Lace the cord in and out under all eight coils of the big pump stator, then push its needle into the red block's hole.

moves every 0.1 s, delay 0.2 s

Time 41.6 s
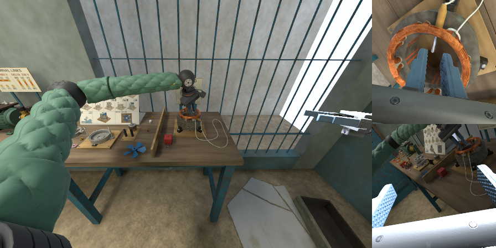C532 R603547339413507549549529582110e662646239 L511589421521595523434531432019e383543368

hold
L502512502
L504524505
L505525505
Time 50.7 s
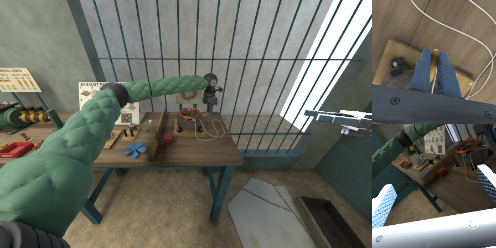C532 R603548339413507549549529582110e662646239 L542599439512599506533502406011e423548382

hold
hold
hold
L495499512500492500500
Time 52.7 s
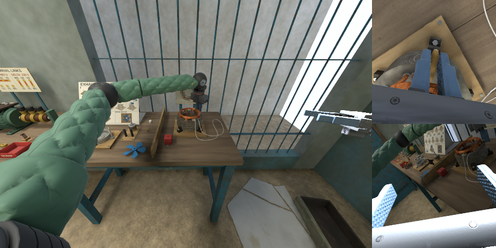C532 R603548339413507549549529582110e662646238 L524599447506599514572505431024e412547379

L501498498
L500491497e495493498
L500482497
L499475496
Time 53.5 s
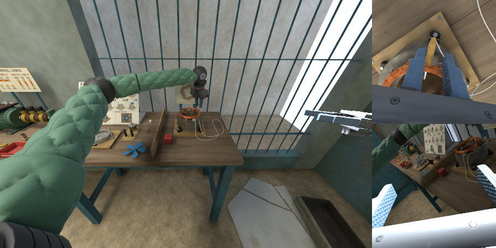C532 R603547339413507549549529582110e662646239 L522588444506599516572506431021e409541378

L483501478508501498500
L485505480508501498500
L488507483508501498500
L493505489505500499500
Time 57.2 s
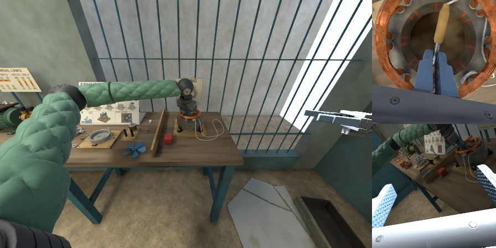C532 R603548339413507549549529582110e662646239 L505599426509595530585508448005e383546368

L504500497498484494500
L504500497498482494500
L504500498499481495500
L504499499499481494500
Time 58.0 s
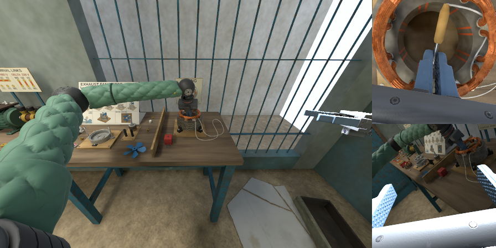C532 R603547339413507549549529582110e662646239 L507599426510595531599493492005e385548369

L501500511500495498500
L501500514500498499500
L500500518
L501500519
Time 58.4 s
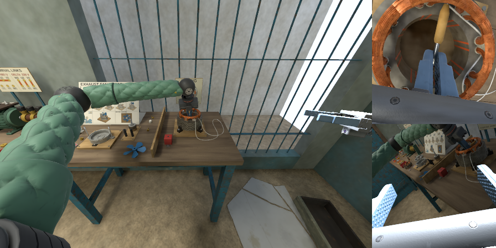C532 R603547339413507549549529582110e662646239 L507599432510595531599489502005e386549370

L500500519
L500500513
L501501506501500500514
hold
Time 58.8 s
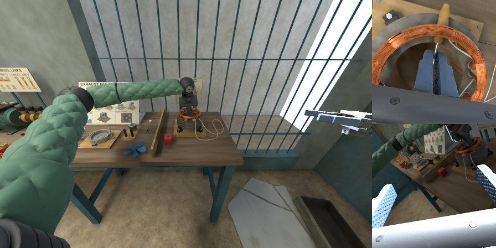C532 R603547339413507549549529582110e662646238 L507599438510595531599489502005e389550371

hold
hold
L500498498
L499490496
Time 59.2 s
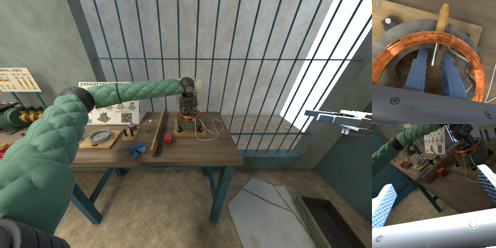C532 R603547339413507549549529582110e662646239 L507599439510594531599489502019e389550371

L499482493
L499476491
L498475491500504502505e492488495
L499481496501521508500e496489497
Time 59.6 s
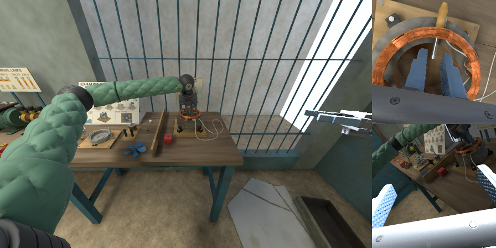C532 R603547339413507549549529582110e662646239 L507593437510594532599489502019e388547371

L500488502503539514500e500491499
L501495506504547517500e500492499
L501496507504549518500
L502497507503549517500
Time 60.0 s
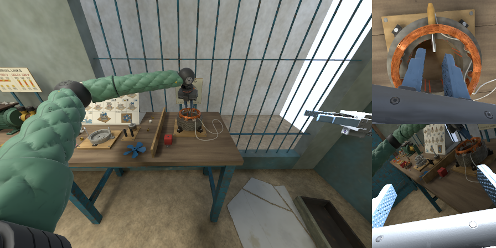C532 R603548339413507549549529582110e662646239 L506587438508595531584510446024e389542371

L502498507502549517500
L501499508502550517500e502494500
L501500509502550517500
L501500509502550516500
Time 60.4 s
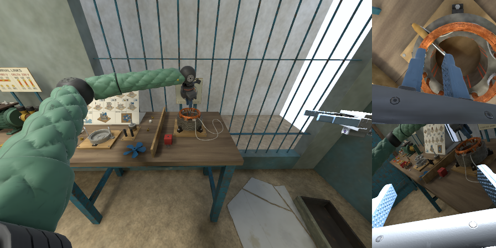C532 R603547339413507549549529582110e662646239 L506586442505596529520527406024e392539372

L501501508502549516500
L501502508502549516500
L501502508501549516500e503497501
L501503507500550516500e504495501
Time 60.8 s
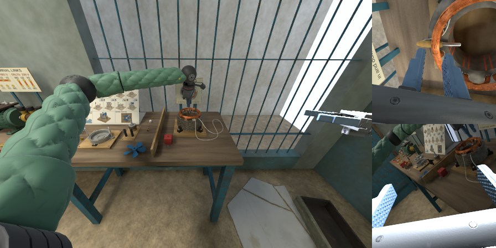C532 R603547339413507549549529582110e662646239 L507587445503596528453526416024e395539373

L501502506500550516500
L501502504500549515500
L501502504500545514500
L501501502500528509500
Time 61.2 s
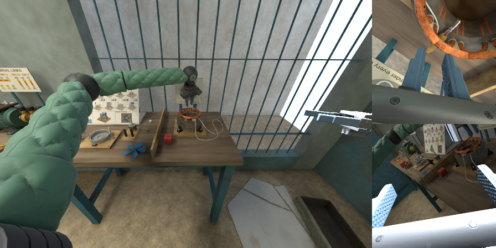C532 R603548339413507549549529582110e662646239 L507588449501597526404508473024e398537374

L501500500500511503500
hold
hold
hold
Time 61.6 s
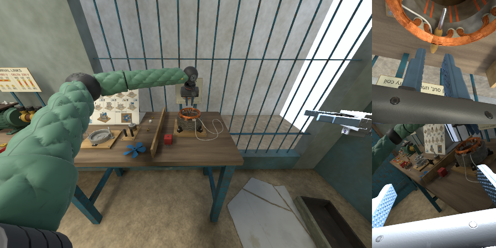C532 R603548339413507549549529582110e662646239 L507589449500597526400501498024e399537374

hold
L501499498
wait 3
L500509502500499501500
L499519505
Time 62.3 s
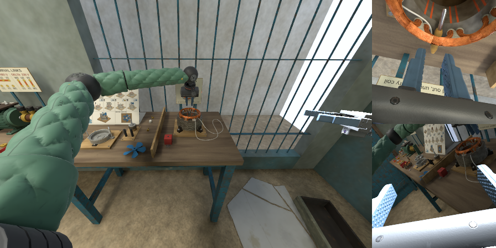C532 R603548339413507549549529582110e662646238 L507589449500597526400501498024e399537374

L499521505
L500518504
L500511502e496504499
L501506501e497501499
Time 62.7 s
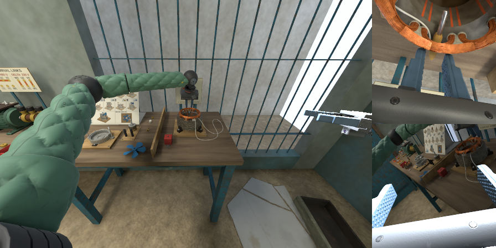C532 R603548339413507549549529582110e662646238 L506597452499597526400500497024e400541375

hold
L501500499
L500500499500500500476
hold
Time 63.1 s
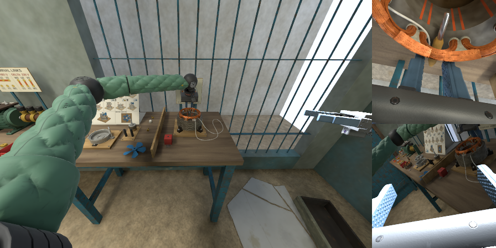C532 R603548339413507549549529582110e662646238 L507599452499597526400500497024e400541375

hold
hold
L501499499
L501498502
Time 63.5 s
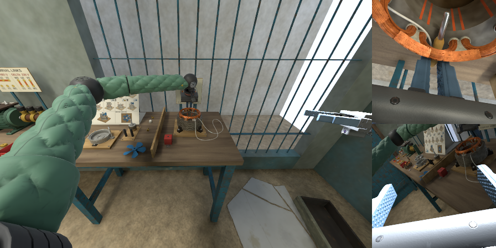C532 R603548339413507549549529582110e662646238 L506599452499597526400500497011e400541375

L501496506
L501497510500499500500
L499498514500497500500
L496499518501493500500
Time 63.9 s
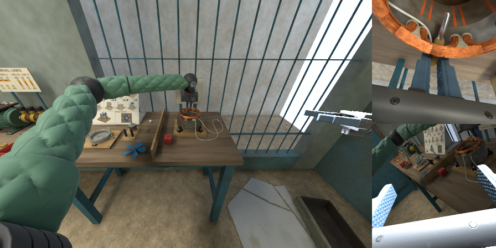C532 R603548339413507549549529582110e662646238 L507598455499597525400500497011e402541376

L494499519501490500500
L491500515500488500500
L488500509500485500500
L482499502501484501500
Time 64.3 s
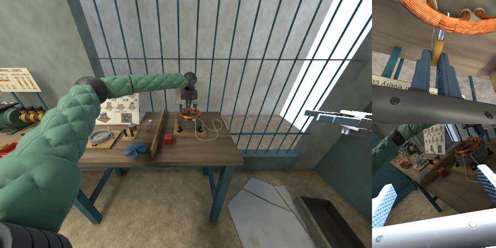C532 R603548339413507549549529582110e662646238 L504598462496597525401500485011e405541377

L480499497501486501500
L487499496500491500500
hold
hold
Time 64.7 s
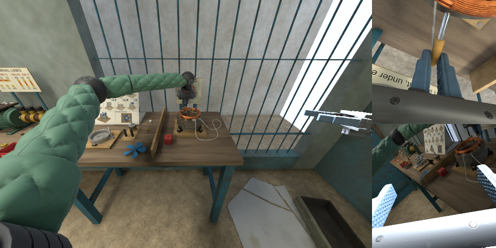C532 R603547339413507549549529582110e662646238 L497598463490597524407500464011e402541376

L489499494500492500500
L476499489500485500500
L472499485500482500500
L477499483500483500500
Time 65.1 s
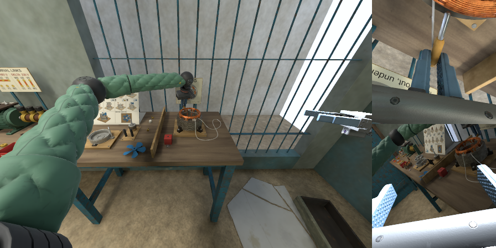C532 R603548339413507549549529582110e661646238 L493598462488597523410500456011e398541374

L484499484500484500500e484497493
L490499485500485500500
L500499485500489500500
L507500485499493500500
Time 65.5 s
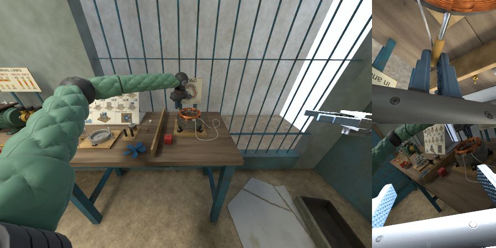C532 R603548339413507549549529582110e662646238 L484598455483597520424501435011e392539372

L513499485
L515499485500499501500
L513500486
L510500489
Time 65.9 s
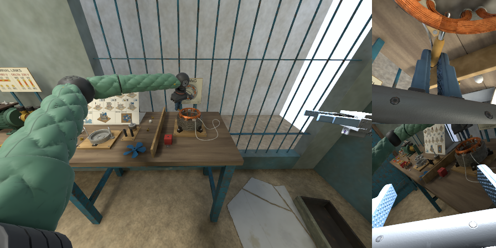C532 R603548339413507549549529582110e662646238 L487598449482597518430500428011e394539372

L506501493
L505502496500500500514
hold
L501500498
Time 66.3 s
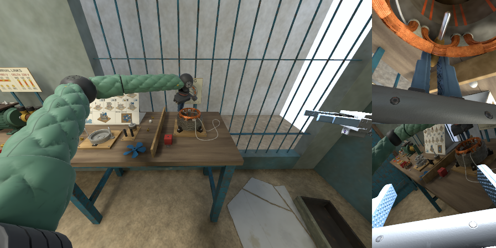C532 R603548339413507549549529582110e662646238 L491599446481597518431500428011e395539373

hold
L501498499
L503491498
L504482496
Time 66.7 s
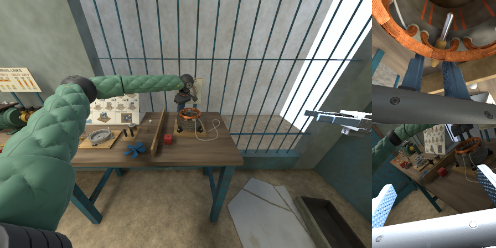C532 R603548339413507549549529582110e662646238 L491599445481597518431500428025e395539373

L505476494
L506475493500500499495
L508479490501500497500
L510486487503500495500
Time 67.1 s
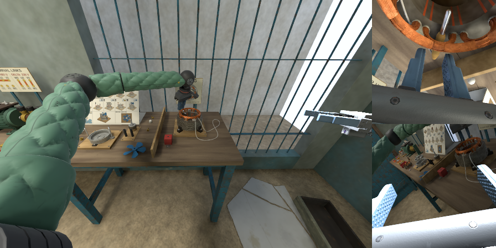C532 R603548339413507549549529582110e662646238 L493591444481597518431500428025e395536372

L513495484504500494500e487499494
L515501482503500494500
L514504483503501494500
L512507485503501494500
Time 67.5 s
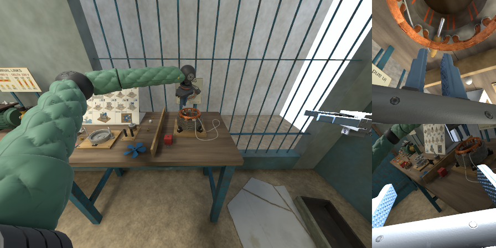C532 R603547339413507549549529582110e662646239 L497587438489597522431508428020e393535371

L507504491502500496500
hold
hold
hold
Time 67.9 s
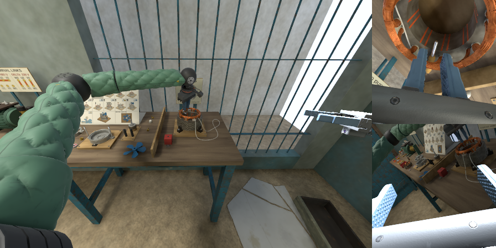C532 R603547339413507549549529582110e662646239 L501589433495597525431515429020e390536370

L500500499
hold
L500501499
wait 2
L500499499
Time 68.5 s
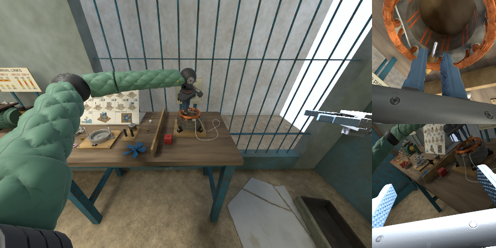C532 R603547339413507549549529582110e662646239 L501589434495597525431515429020e390537370

hold
L500501500
L499510502
L498519504500499499500
L498521504
L500517503
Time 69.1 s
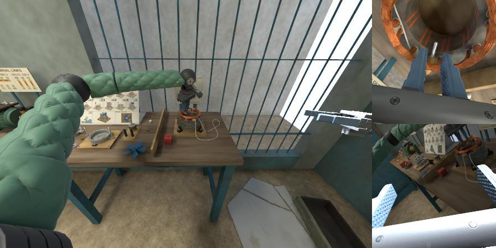C532 R603547339413507549549529582110e662646239 L500594435496597525432516428020e389539371

L501511501
L501506501
hold
hold
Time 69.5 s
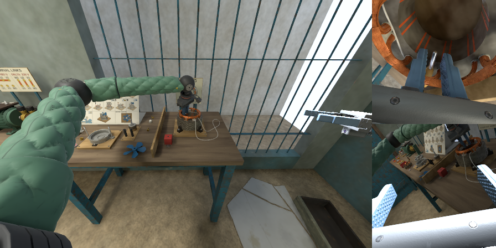C532 R603547339413507549549529582110e662646239 L500599436496597525432516428020e390542371

L501501499501500500481
hold
L501501499500500500500
hold
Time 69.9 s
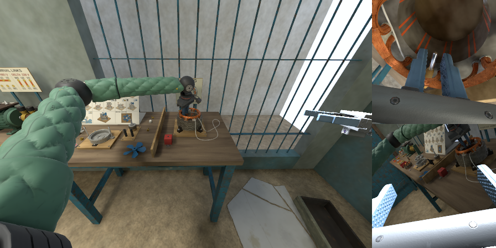C532 R603547339413507549549529582110e662646239 L500599436496597526432516428006e390542371

hold
L505498497
L510497493500501500500
L516497487
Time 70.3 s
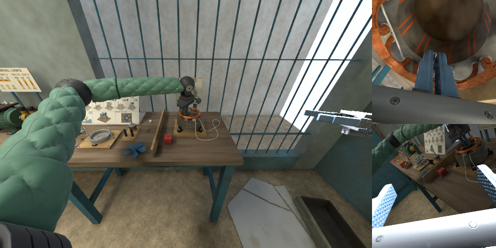C532 R603547339413507549549529582110e662646239 L501599436496597525432516428005e390542371

L518498482e506495502
L516499484500499500500e503497501
L514498487501497500500e502500501
L510500491501494499500e502501501
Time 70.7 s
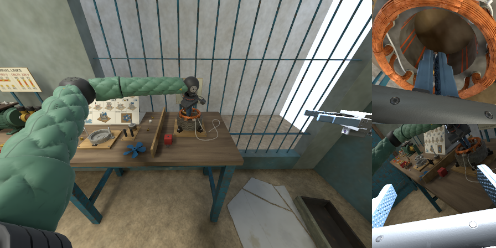C532 R603548339413507549549529582110e662646239 L507598430496597526432516428005e394540373

L508500494501492499500
L506500497502488499500
L505500498502485498500
L503499499502490499500
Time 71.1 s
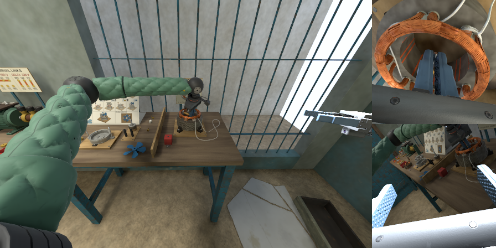C532 R603548339413507549549529582110e662646239 L511599427494596527442519421005e397540374

L501499500501497500500
hold
hold
L501500500501492500500
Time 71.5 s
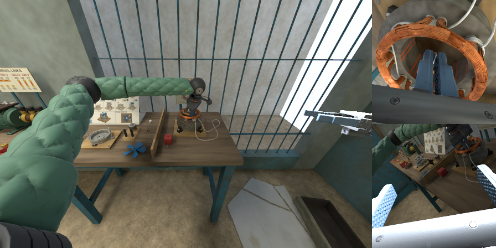C532 R603548339413507549549529582110e662646239 L511599427493596528450520416005e398540374

L501500500503484499500
L502500501504482499500
L502499502504482499500
L501499502504482499500
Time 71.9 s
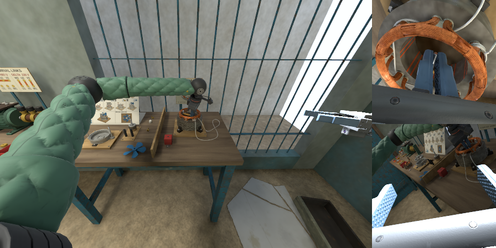C532 R603548339413507549549529582110e662646239 L512599428488595529467524409005e400540375

L500499502504482499500
L497500502503483500500e501497500
L495500501503486500500
L492499500502491500500
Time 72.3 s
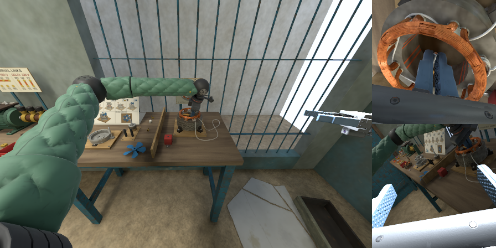C532 R603548339413507549549529582110e662646238 L511599429481594530492529405005e403539376

L489499499501495500500
L485499499
L482499499
L482500498
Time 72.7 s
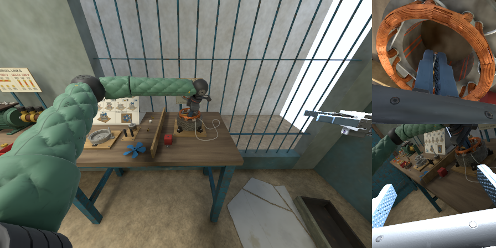C532 R603548339413507549549529582110e662646238 L505599430479593530502531405005e400539375

L485500498
L490501499
L495501499500499500514
L498501499
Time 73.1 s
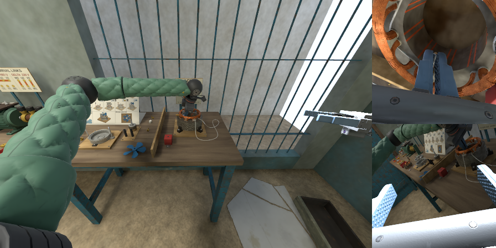C532 R603548339413507549549529582110e662646238 L499599430479593530501531405005e394540373

hold
hold
L501498499
L503490496
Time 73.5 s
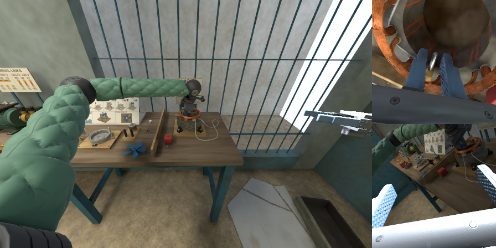C532 R603548339413507549549529582110e662646238 L499600430479593530502531405019e394540373

L505482493
L506476491
L505475491500501499505
L497479495499502493500
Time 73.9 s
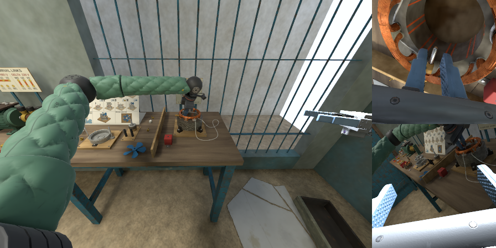C532 R603548339413507549549529582110e662646238 L500593427479593530502531405019e395537372

L487486498497503487500
L479494500497504484500e454510478
L476498500497505483500
L475501500497505483500
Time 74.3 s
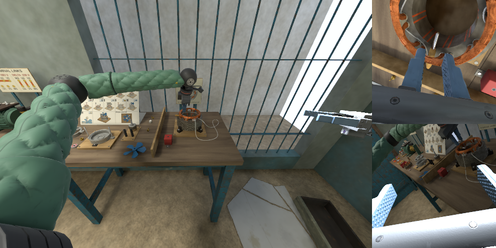C532 R603548339413507549549529582110e662646239 L496587426495596527503528404024e383538367

L477504500497504483500
L480506500497504484500
L484506500497504485500
L491504500498503490500
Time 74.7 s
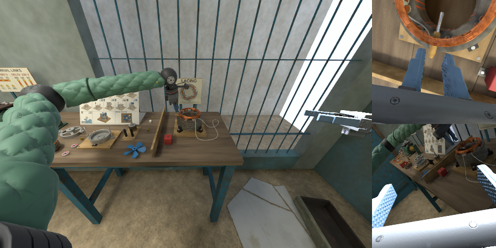C532 R603548339413507549549529582110e662646239 L485588427522595523502523403024e365546356

hold
hold
hold
hold
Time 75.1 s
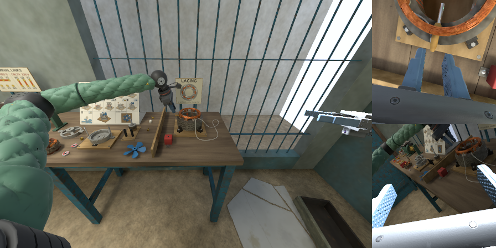C532 R604548339413507549549529582110e662646238 L483589427531593520502521402024e360549353

L500500499
L503506500
L507516503500501500500
L509521505
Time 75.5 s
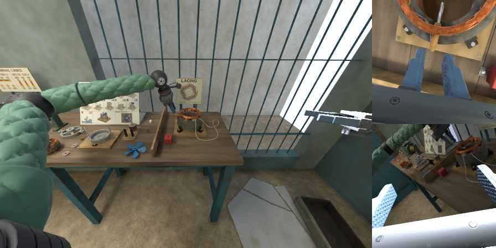C532 R603547339413507549549529582110e662646239 L484591427531593520502521402024e360549353

L508520504
L505514502
L503508501
L502504500
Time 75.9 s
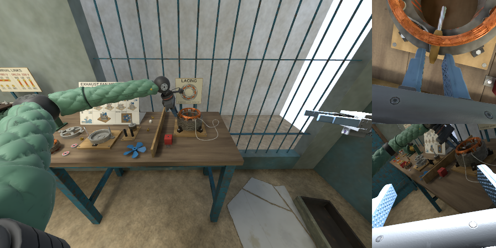C532 R603548339413507549549529582110e662646238 L486598429531593520501521402024e363552355

L502502499
L501501499500500501476
hold
hold
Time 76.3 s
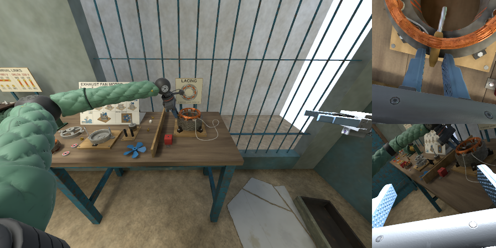C532 R603548339413507549549529582110e662646239 L486599429530593520501521402024e363553356

hold
hold
L497499499
L492497499500499500500e489498491
L486497499500497500500e484498487
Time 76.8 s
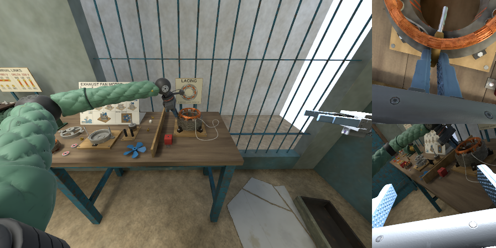C532 R603548339413507549549529582110e662646238 L486599429530593520501521402010e363553355

L481498497500496500500e482501485
L479499495500493500500e480502483
L479500494500490500500e481501483
L485500490499487500500
